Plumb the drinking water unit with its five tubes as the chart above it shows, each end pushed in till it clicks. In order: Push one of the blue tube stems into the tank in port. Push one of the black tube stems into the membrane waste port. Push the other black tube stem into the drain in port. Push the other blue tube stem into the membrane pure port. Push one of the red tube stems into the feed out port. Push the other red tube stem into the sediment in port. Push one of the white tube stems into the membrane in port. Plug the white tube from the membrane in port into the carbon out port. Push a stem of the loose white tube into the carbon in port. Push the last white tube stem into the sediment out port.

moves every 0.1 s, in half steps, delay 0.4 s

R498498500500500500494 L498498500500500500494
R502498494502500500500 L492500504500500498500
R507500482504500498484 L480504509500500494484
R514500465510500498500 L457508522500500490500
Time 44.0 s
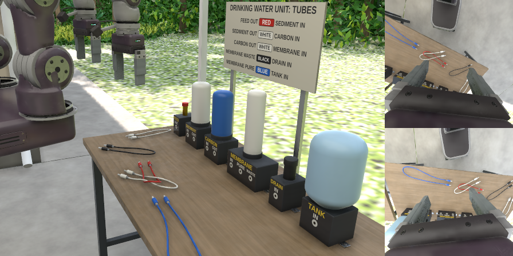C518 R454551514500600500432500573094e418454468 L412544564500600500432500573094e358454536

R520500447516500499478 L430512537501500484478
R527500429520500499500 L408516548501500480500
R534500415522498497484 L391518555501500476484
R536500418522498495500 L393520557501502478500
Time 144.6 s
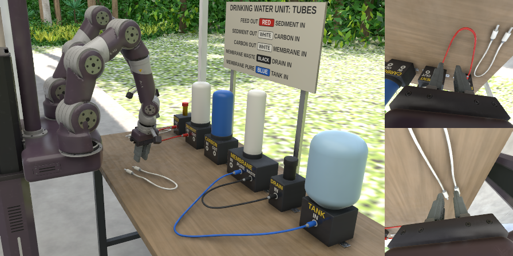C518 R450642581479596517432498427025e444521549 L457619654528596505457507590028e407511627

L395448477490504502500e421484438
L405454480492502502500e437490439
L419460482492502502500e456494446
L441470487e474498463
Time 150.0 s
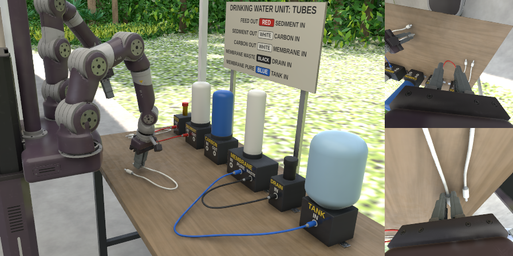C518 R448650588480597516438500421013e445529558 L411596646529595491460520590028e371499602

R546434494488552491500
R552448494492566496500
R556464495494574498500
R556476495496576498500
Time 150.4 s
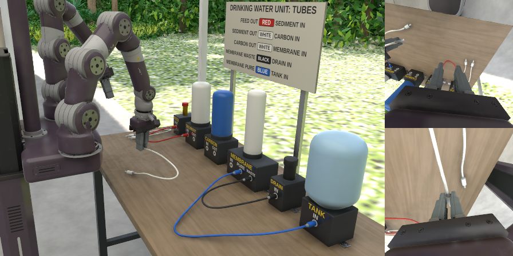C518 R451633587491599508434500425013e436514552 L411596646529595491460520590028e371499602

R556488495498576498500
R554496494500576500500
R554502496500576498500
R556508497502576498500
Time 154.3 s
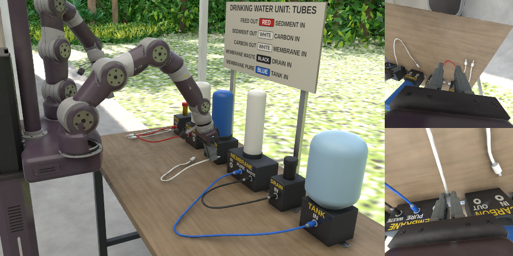C518 R522642584525596513455499589013e468535551 L411596646529595491460520590028e371499602

R512500497
R506498500
hold
hold
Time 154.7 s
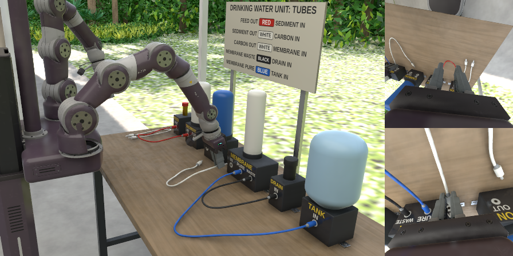C518 R529646576525596512455500589013e472538547 L411596646529595491460520590028e371499602

hold
hold
R502498502
R506498504
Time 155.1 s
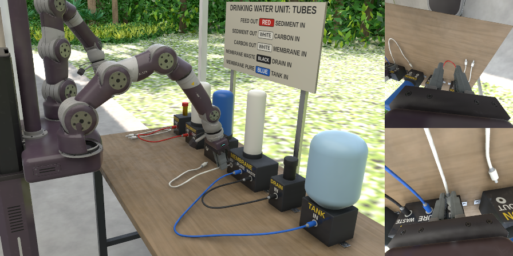C518 R531646576525596512455501589013e473539547 L411596646529595491460520590028e371499602

R510498504
R510498504
R508498504
R510496504
R512496507
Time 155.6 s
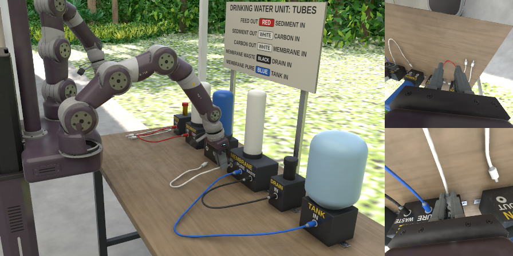C518 R532646576525596512455501589013e474540547 L411596646529595491460520590028e371499602

R514496507
R514498507502500496500
R514498507
R518496509
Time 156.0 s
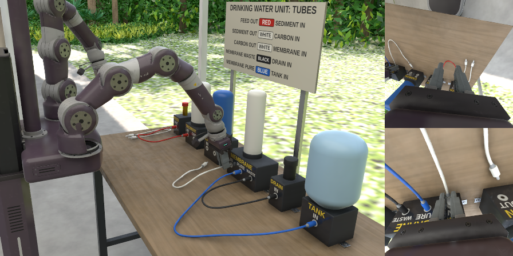C518 R533646577525596512455501589013e475541548 L411596646529595491460520590028e371499602

R522496509502500494500
R524498511
R522496511
R527496513504500494500
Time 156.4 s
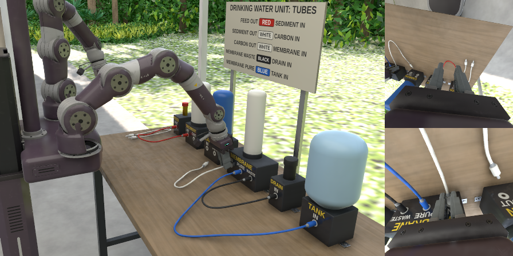C518 R534646578525596512455500590013e475543548 L410596645529595491460520590028e371499602

R504502500500500500500
R502502500
hold
hold
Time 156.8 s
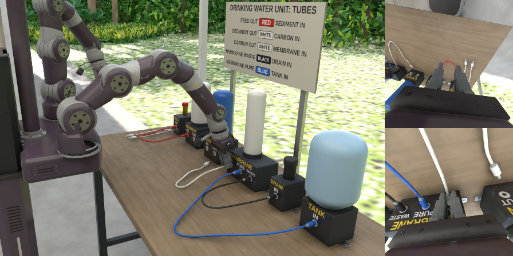C518 R535646578525596511455501590013e476544549 L410596645529595492460520590028e371499602

hold
R500500500500500500500
hold
hold
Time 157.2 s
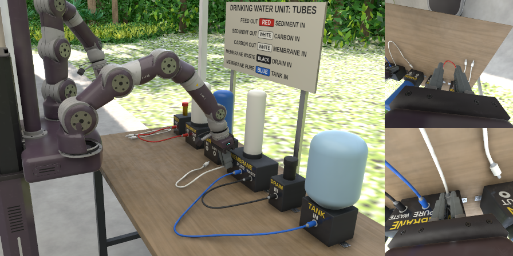C518 R535646578524596511455501589013e476543549 L411596646529595491460520590028e371499602

hold
hold
R498498498
hold
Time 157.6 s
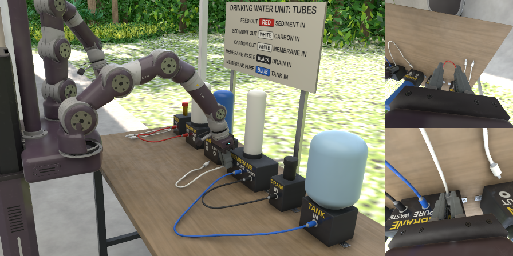C518 R535646578524596511455501589013e476543549 L411596646529595491460520590028e371499602

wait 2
R500500500
hold
R502502500500500500508
hold
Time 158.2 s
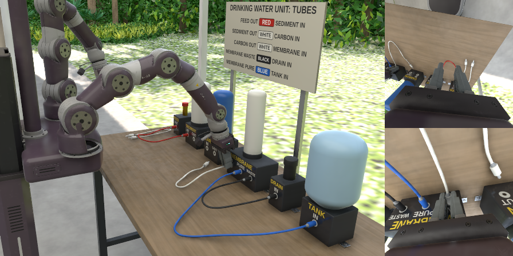C518 R535646578524596511455501589013e476543548 L411596646529595491460520590028e371499602

R502502500500500500510
hold
R498496498500500500504
R490486496
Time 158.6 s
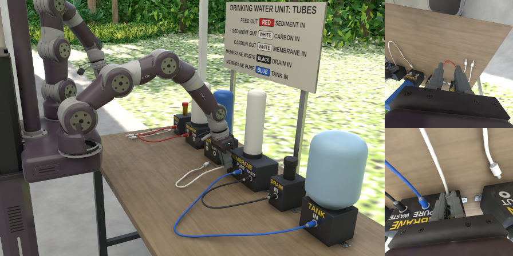C518 R535646578524596511455501589014e476543549 L411596646529595491460520590028e371499602

R482474493
R472462491500498498500
R464460498500490500500
R457470518502478500500
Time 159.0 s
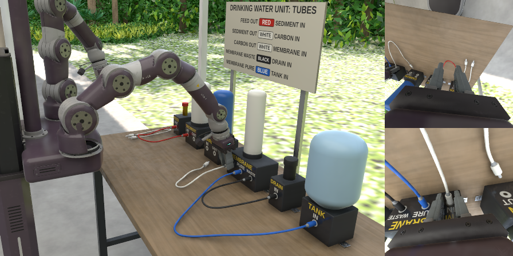C518 R536646578524596511455501589027e476544549 L411596646529595491460520590028e371499602

R452488542502464500500
R451512568500448502500
R452530580500440502500
R458538576502444500500
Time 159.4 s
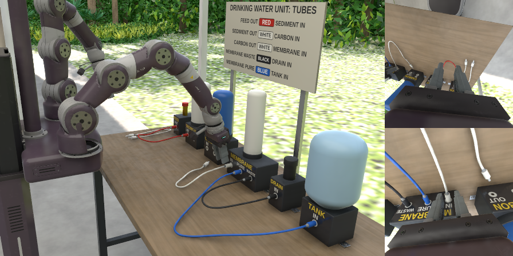C518 R530639578524596513450501587027e471536547 L411596646529595491460520590028e371499602

R469534561502456500500
R480526537502472500500
R489516518502486500500
R496506506502494500500
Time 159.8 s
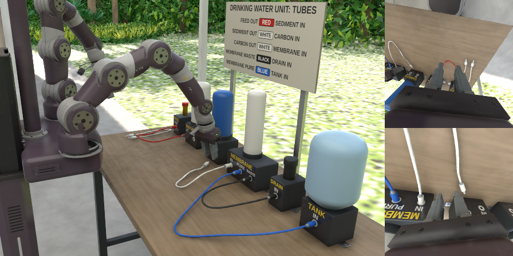C518 R519643592517596521422501562027e468536552 L411596646529595491460520590028e371499602

hold
hold
hold
R498500500502500500500
